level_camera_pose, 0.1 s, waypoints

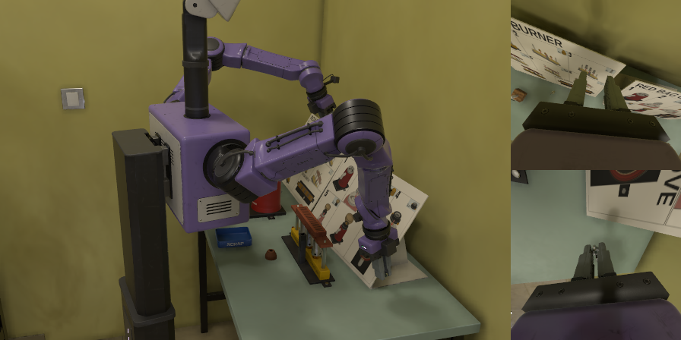R 346 729 1151, 23 97 8, 82 -24 52, 13. L 272 494 1724, 42 88 20, 42 0 -91, 34. Base. Camera 814, 1 36 93, 100 -1 0
R586682538523597508582476552013 L568623681542588520542500409034 B500500500

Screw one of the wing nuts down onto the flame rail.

R576674547526596510579473556000 B501500500
